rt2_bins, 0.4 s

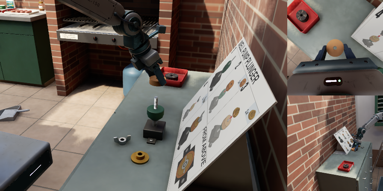R 458 447 102, 34 38 -86, 74 -67 0, 56. Camera 656 -344 432, -27 86 -44, 95 30 2

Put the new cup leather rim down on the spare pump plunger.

0 144 62 154 128 127 101 149
